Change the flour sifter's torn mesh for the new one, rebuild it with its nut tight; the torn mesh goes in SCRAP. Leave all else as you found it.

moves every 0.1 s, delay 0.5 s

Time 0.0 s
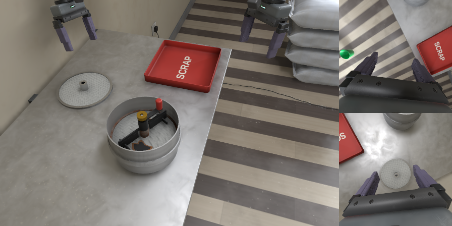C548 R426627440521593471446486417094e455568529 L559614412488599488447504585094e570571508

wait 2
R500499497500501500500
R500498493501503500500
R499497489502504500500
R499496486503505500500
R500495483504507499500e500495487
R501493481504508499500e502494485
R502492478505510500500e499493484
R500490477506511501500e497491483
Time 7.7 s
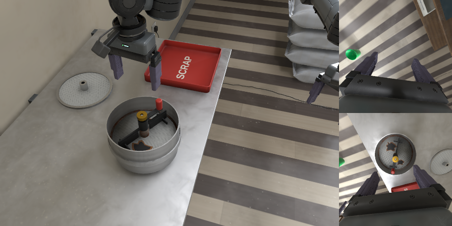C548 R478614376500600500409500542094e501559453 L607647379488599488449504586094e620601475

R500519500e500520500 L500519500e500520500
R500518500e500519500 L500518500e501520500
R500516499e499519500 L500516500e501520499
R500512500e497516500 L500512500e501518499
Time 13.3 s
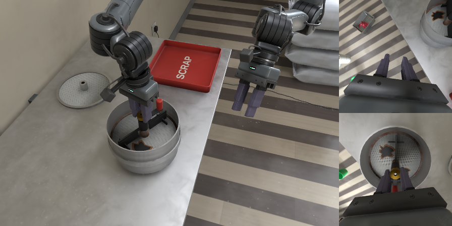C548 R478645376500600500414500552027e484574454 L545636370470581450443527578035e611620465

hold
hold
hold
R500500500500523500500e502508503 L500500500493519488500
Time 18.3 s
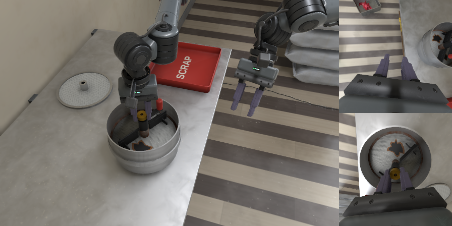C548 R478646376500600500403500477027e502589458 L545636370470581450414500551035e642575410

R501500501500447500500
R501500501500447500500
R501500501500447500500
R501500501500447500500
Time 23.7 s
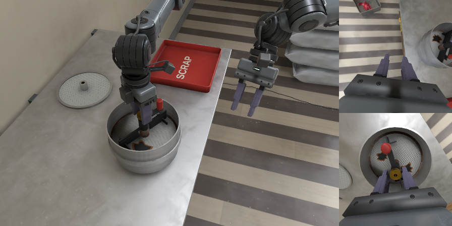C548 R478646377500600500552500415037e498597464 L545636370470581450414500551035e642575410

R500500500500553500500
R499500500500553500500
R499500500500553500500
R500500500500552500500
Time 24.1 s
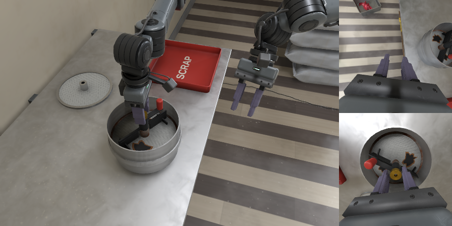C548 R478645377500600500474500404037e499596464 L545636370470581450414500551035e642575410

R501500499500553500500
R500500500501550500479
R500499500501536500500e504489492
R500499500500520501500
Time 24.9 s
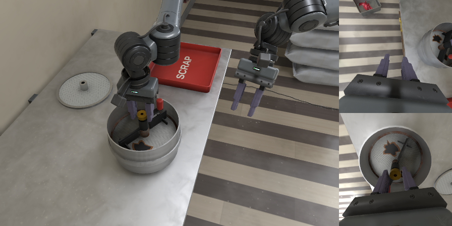C548 R478645376501600500404501529037e503586456 L545636370470581450414500551035e642575410

hold
hold
R500500500500477500500
R500500500500454500500
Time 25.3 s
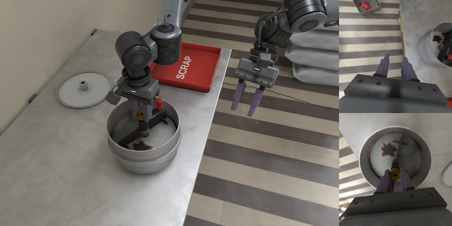C548 R478645377500600500409500541027e503585455 L545636370470581450414500551035e642575410

R500500500500448500500
R500500500500447500500
R500500500500447500500
R500500500500447500500
R500500500500447500500
R500500500500447500500
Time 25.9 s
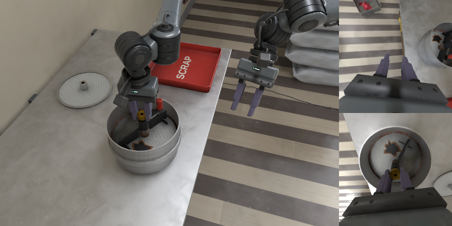C548 R478645377500600500400500507027e502588457 L545636370470581450414500551035e642575410

R500500500500448500500
R500500500500448500500
R500500500500447500500
R500500500500447500500
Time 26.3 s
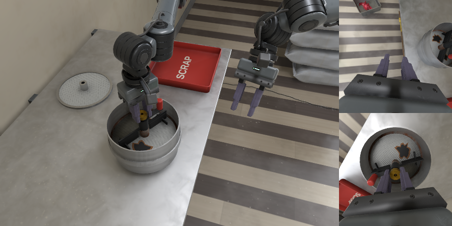C548 R478645377500600500420500440027e500594461 L545636370470581450414500551035e642575410

R500500500500447500500
R500500501500448500500
R500500501500448500500
R500500501500447500500
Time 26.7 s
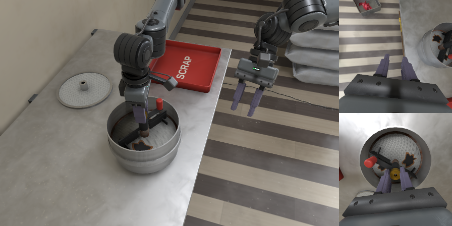C548 R478645376500600500500500400027e499596464 L545636370470581450414500551035e642575410

R500500501500447500500
R500500501500447500500e493490494
R500500501500448500500
R500500501500448500500
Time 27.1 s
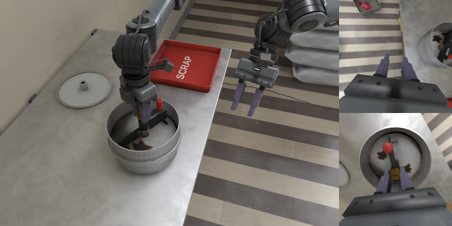C548 R478645376500600500573500432027e498597465 L545636370470581450414500551035e642575410

R499500501500447500500
R499500501500447500500
R499500500500448500500
R499500500500447500500
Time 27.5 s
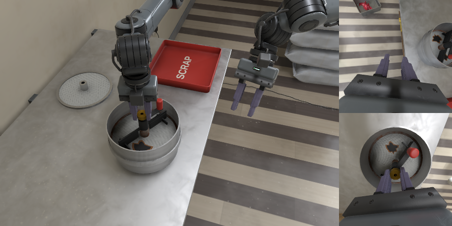C548 R478645376500600500600500497027e496594463 L545636370470581450414500551035e642575410

R499500500500447500500
R499500500500448500500
R499500500500448500500
R499500500500448500500
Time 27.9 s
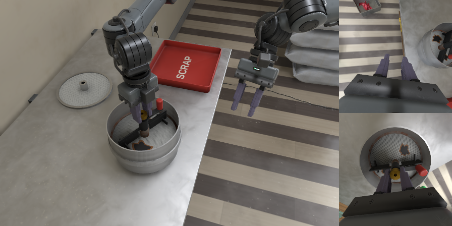C548 R478645376500600500570500571027e492589460 L545636370470581450414500551035e642575410

R499500500500447500500
R499500500500447500500
R499500500500447500500e497491497
R499500500500451500500
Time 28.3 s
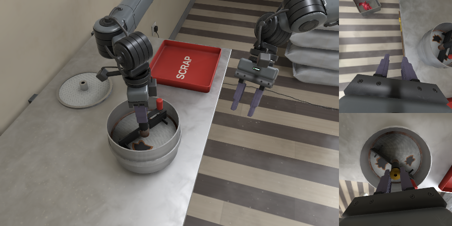C548 R478645377500600500486500599027e487580456 L545636370470581450414500551035e642575410

R499499500500470500500
hold
R500498500500499500500
R500498500
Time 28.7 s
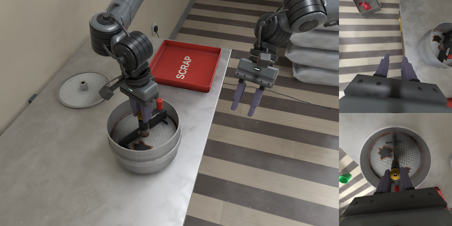C548 R478645377500600500418500557027e484573453 L545636370470581450414500551035e642575410

hold
hold
R500493499
R499488500
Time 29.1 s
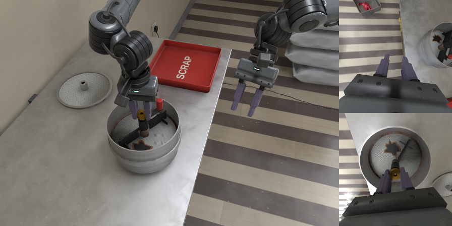C548 R478645377500600500401500513027e483571453 L545636370470581450414500551035e642575410

R497488501499501500500
R497490502498501500500e498509504
R497490502497500500500e505523508
R491493506496501501500e515539514
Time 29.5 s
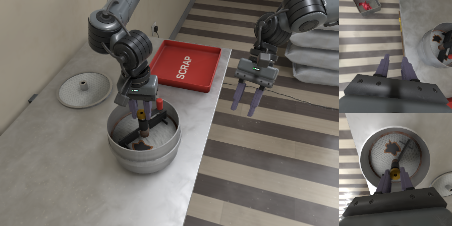C548 R478644377500600500401500513027e483571453 L545636370470581450414500551035e642575410

R479499513493504501500e520549521
R472505519491505502500e517547525
R467506522489506502500e510542529
R462508523486507502500e500542539
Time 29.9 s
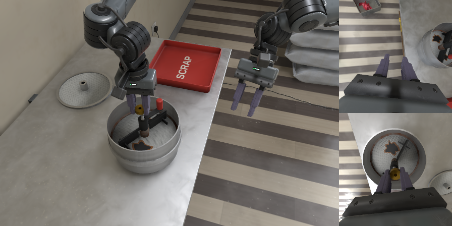C548 R477639377500600498401500514027e482571453 L545636370470581450414500551035e642575410

R458512526486507502500e491540547
R460515527489507502500e488532546
R466520523496507500500e484518535
R473530520505507498500e481503517
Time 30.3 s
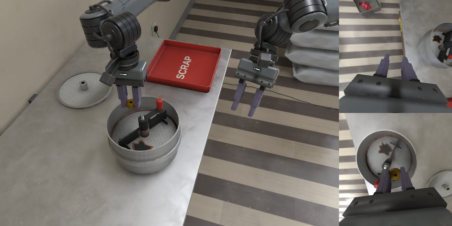C548 R469638382498599488402501518027e489590461 L545636370470582450414500551035e642575410

R478537518512507496500e479494504
R482542517516507495500e479488497
R487542514515506495500e477482493
R491542511513505496500
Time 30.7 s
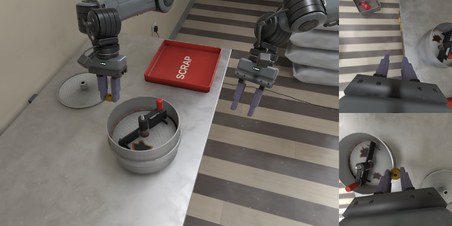C548 R453642392494596471404502527027e487606480 L545636370470582450414500551035e642575410

R493537509509504498500
R497527505504503499500
R500517501501501500518
R500509499
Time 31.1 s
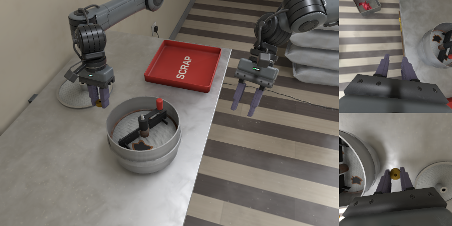C548 R442657401496598482408503538027e478605483 L545636370470581450414500551035e642575410

R500503499
hold
hold
hold
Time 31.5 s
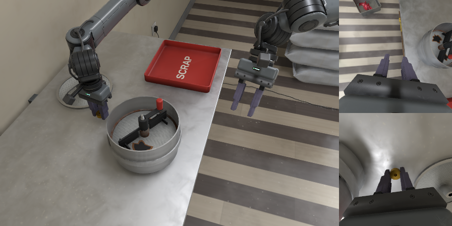C548 R438676405500600500411500545027e471598480 L545636370470581450414500551035e642575410

hold
hold
R501488499498501501500
R502473498495502503497
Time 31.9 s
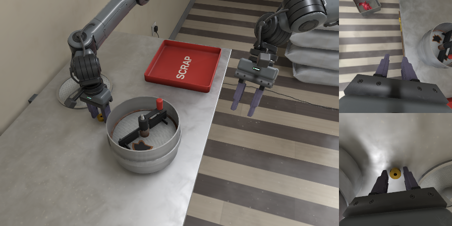C548 R438678405500600500411500545045e471598480 L545636370470581450414500551035e642575410

R505462497493502504500
R509455496492502505500e522518507
R514452494492503505500e531518501
R520455493492503505500
R528461492491503506500
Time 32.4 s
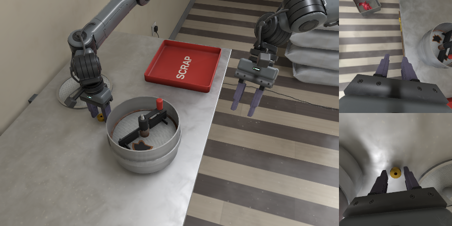C548 R438676405499600498411500546045e471599481 L545636370470581450414500551035e642575410

R535468491491504506500
R542475490491504506500
R546479488491503506500
R548482487491503506500
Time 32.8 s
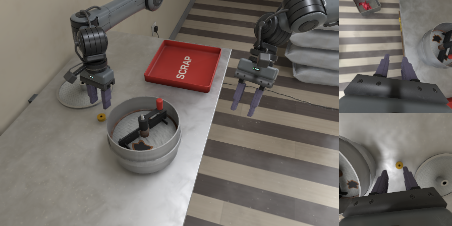C548 R442657403492599486413499549042e481607484 L545636370470581450414500551035e642575410

R547483487491503505500
R548487487491502505500
R547490488491502505500
R539494491493502504500
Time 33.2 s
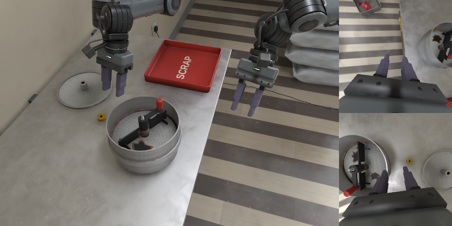C548 R454643400483595475415499553042e495613486 L545636370470582450414500551035e642575410

R529497493495502503500
R516498495497501502500
hold
hold
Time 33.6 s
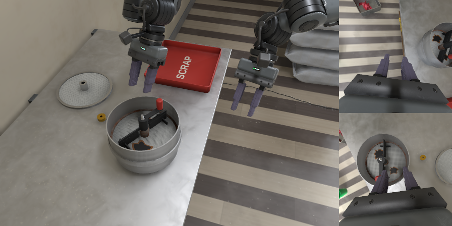C548 R478634394471588461418499558042e493615492 L545636370470581450414500551035e642575410

hold
R500500500
hold
R499504499
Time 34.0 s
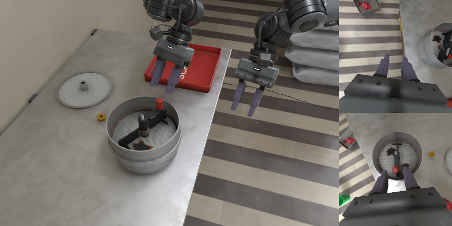C548 R492632391465582455420499560042e486613491 L545636370470581450414500551035e642575410

R497512496
R496518494
R495522493
R496520494
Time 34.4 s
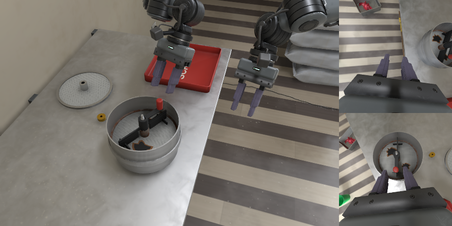C548 R492632391466582455420499560042e487613491 L545636370470581450414500551035e642575410

R496514496
R498509498500500499465
R499506498
R500503499
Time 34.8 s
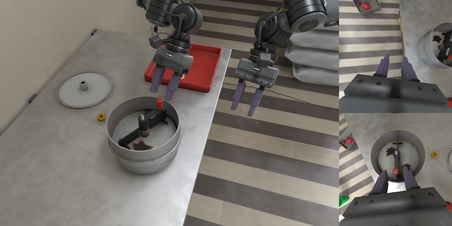C548 R490638389466582455420499560042e481610490 L545636370470581450414500551035e642575410

hold
hold
hold
hold
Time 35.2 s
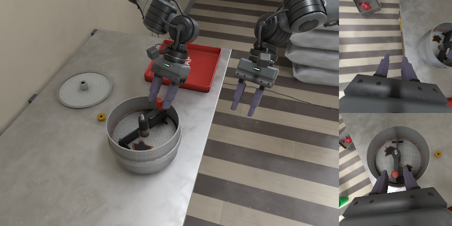C548 R489644387466583455420500560042e474606489 L545636370470581450414500551035e642575410

hold
hold
R500486500
R501471500
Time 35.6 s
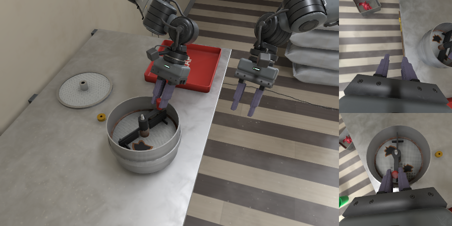C548 R489645387466583455420500560018e474606489 L545636370470581450414500551035e642575410

R502462499
R500458499
R498461500
R494469500
R482480499
R468490497500499501500
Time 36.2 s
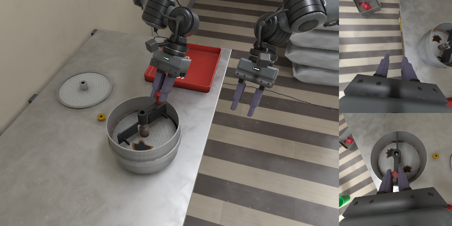C548 R489636387467583455420500560018e479608489 L545636370470581450414500551035e642575410

R457497497
R451501497500499500500
R450503496
R450505496500499500500
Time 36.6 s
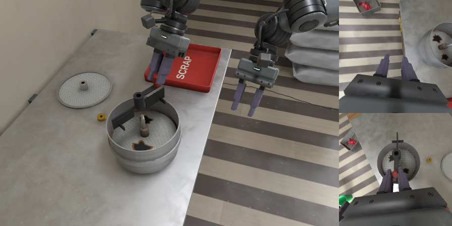C548 R487621387467583455420500560018e495612484 L545636370470581450414500551035e642575410

R450507497500498500500
R450510497e464486509
R452512497500499499500e466485510
R455516497e469484510 L498500499
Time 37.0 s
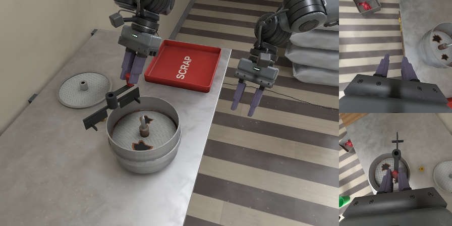C548 R467620385467583455419500559018e489609483 L545636370470581450414500551035e642575410

R461524497500499500500e473486512 L488502498
R469533498500498500500e480491512 L476504498
R475541498e487495510 L465506497
R481546499500499500500 L456507495
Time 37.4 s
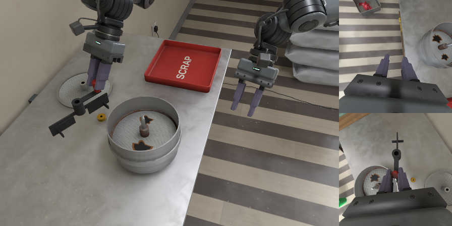C548 R445624383468583455418500557018e473603486 L545636370470581450414500551035e642575410

R486546499 L452507494
R489542499500499500500 L451507495
R495533499 L452507495
R499523500500500500524 L454507495500501500500
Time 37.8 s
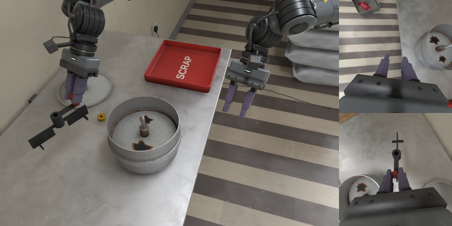C548 R429636382470584455417500555018e462597490 L538637369470581450414500551035e636576409

R501513500 L462506496
R502507500 L472504497
L485502498
hold
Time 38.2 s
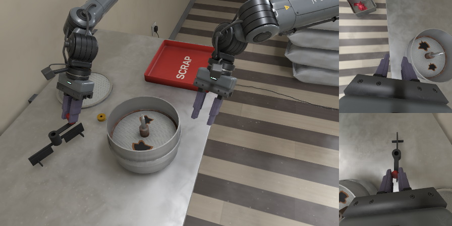C548 R422655382471584455416500554018e459596491 L516641367470582450414500551035e616576410

hold
hold
hold
hold
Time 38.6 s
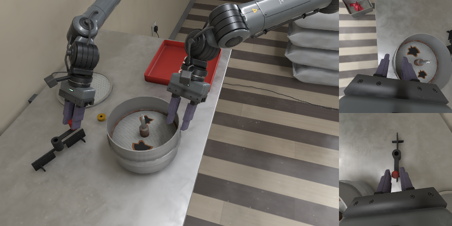C548 R422660382471584455416500554034e460596490 L501643365470582451415500552035e597573415

L498510496
L496521492
L495527491
L494528491
L496523493
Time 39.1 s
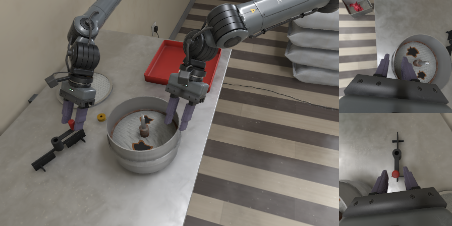C548 R422661382471584455416500554042e460596490 L501643365470582451415500552035e596573415

L497514495500500500465
L499508497
L499505498
hold
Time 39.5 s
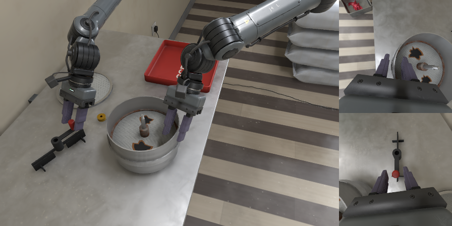C548 R422661382471584455416500554042e460596490 L499652361470582451414500552035e592575418

hold
hold
hold
hold
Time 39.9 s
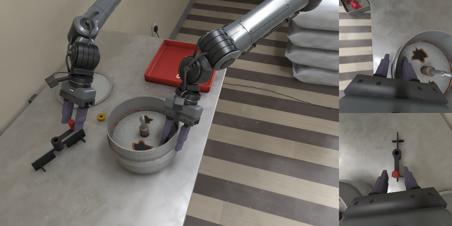C548 R422661382471584455416500554042e460596490 L498658359470582451415500552029e585576423

L501488500
L501475500
L499462499
R500498500500499500500 L500455499500500501500
R502489503500497500500 L503455496500498501500
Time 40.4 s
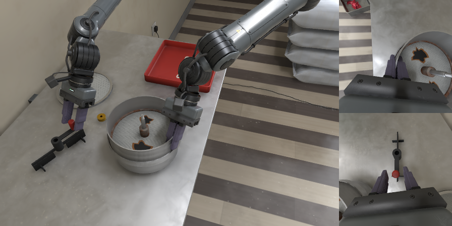C548 R422661382471584455416500554042e460596490 L498659359470582451414500552008e585576423

R507480505500494500505 L508461490501496501500
R515475506500491500500e496504514 L515473481501493501500
R524473506500488500500e499505513 L524485472500490500500
R535478504500487500500e501506510 L531494466500487500500
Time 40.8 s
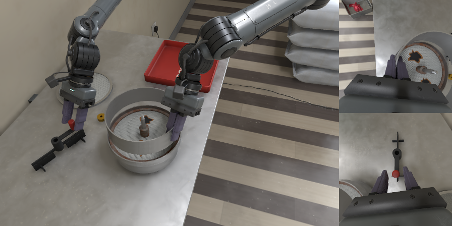C548 R422661382471584455416500554042e460596490 L498646359470582450415501552007e589573419

R542482500500487500500e504506505 L532498463501486501500
R547486499500486500500e507507502 L534501461501485501500
R549487498500486500500e508507499 L534500461500485501500
R549488499500487500500e509506496 L533500463500486500500
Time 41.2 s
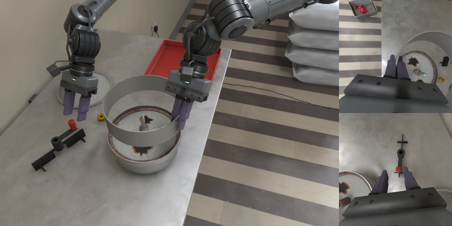C548 R427651384476584451410500544042e458597494 L504632353474581448411500545007e593567414

R548487499500487500500e509505494 L531499465500487500500
R548489498500487499500e510504493 L524498470500489501500
R546492498500487499500e510504492 L519499478500492501500e485493506
R538495499500489500500e509504493 L510500489500495501500e493498503
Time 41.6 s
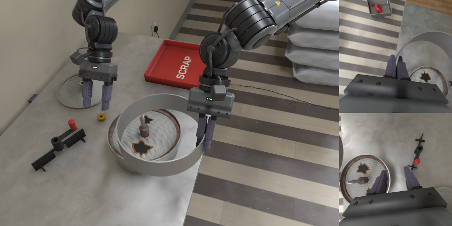C548 R446644385486584447403500525047e460600498 L519632336486582444403500524007e595564412

R528497500500492500500e507503495
R515498500
R504500499
hold
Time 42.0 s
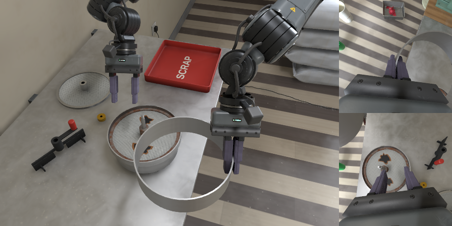C548 R468638384497584445400500505047e464602496 L532631322497582443400500505007e589560414

R500500500
hold
hold
R499500500
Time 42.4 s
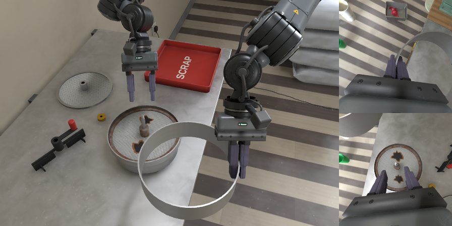C548 R478637384502583445400500495047e467604494 L534632320499582443400500502007e587559415

L498499499
hold
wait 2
R499510496
R499520492
